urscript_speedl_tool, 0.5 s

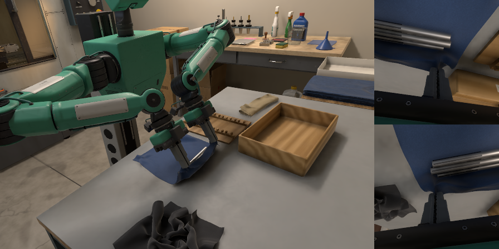R -34 448 584, 42 86 -30, 58 1 82, 2. L 62 445 711, 42 85 -31, 58 1 82, 2. Base. Camera 514, -3 48 88, 100 6 0

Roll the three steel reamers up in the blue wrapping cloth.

speedl(in_tool([0.061, 0.001, -0.016, -0.01, -0.33, -0.01]), a=5) # right
rq_move(253) # right
speedl(in_tool([0.062, -0.001, -0.014, -0.01, -0.33, 0.00]), a=5) # left
rq_move(248) # left
set_base([0.000, 0.000, 0.000])
